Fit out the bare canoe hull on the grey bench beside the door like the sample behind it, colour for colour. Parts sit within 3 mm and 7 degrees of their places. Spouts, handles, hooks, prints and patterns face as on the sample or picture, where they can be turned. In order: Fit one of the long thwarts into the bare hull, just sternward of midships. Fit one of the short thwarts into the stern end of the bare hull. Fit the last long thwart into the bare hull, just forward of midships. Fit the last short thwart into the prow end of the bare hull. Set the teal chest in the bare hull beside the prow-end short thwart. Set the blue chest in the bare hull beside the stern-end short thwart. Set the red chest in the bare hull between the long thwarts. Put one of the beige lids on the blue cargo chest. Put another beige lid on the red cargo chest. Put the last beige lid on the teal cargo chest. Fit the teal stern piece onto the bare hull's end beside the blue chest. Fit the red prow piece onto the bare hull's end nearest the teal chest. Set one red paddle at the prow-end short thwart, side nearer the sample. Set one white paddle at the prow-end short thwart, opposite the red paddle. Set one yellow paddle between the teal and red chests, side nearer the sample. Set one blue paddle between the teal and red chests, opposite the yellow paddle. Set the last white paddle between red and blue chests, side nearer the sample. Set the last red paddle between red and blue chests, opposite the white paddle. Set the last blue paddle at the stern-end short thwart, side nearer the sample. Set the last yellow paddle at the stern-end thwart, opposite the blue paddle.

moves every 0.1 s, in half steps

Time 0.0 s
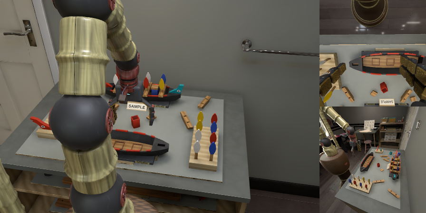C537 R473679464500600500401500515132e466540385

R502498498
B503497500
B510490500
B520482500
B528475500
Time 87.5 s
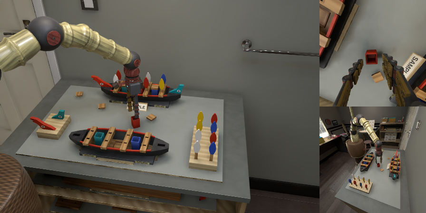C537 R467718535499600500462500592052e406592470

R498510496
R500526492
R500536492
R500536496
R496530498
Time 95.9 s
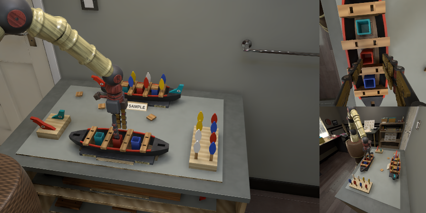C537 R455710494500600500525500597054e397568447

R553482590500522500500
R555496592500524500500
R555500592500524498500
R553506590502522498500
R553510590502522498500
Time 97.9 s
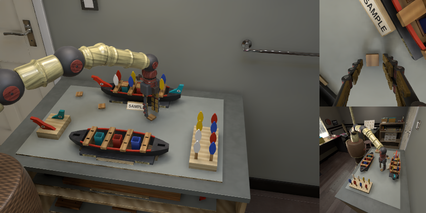C537 R487728548500600500568500574054e417621478

R500522494
R498526496
R496520498
R496512498
R496504496
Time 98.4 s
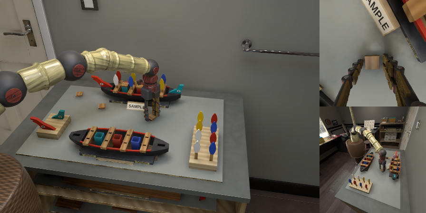C537 R487734548499600500568500574054e418625478

hold
R498494498500502500500
hold
hold
R496496496
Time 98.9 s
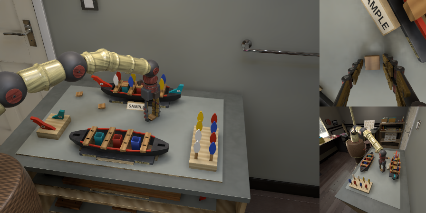C537 R487735548499600500568501573054e418626478

hold
R496496496500500500476
hold
hold
R498494498
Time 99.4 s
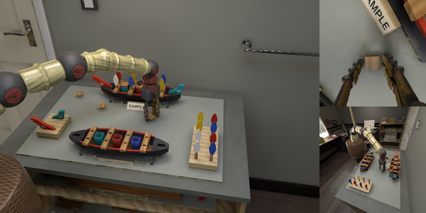C537 R487735547499600500568501573051e418626478

hold
hold
hold
hold
R496486496
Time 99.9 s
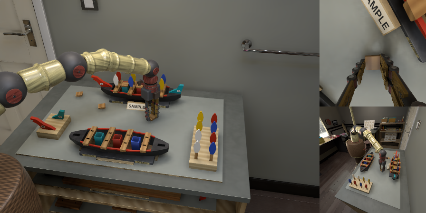C537 R487735547499600500568501573038e418626478

R496468498
R498450498
R496440496
R496442496
R496454498
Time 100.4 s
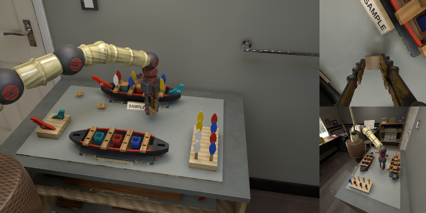C537 R487724547499600500568500573038e417618477

R498472498
R498486498
hold
hold
hold
hold
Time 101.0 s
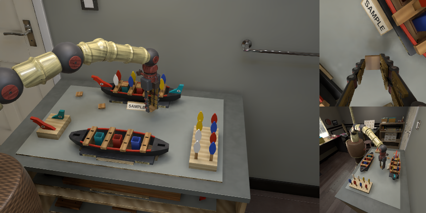C537 R487721547499600500568501573038e417616477

R496494496
hold
R496494496
hold
hold
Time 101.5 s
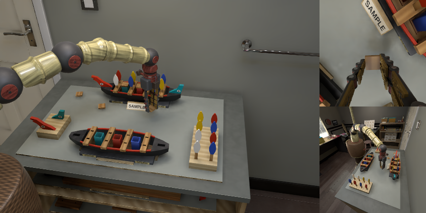C537 R487720547499600500568501573038e417616477

R494482486500494498500
R491466472500490498500
R484456444500484500500
R475458419500478502500
R473464403500476502500
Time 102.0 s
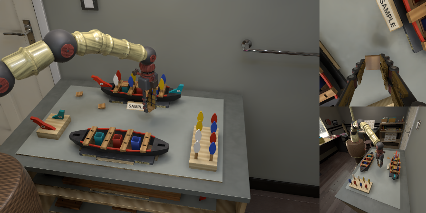C537 R485715539500600500561500579038e414600470

R473470397500476500500
R473480397498474502500
R473486397498474502500
R473488397498474502500
R473490397498476500500
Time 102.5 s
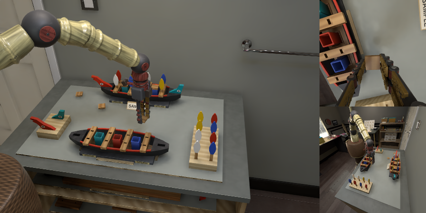C537 R479709512500600501541499591038e409581455

R473492403498478500500
R475496411498478500500
R479498425498482502500
R484500441498486502500
R489506462498490500500
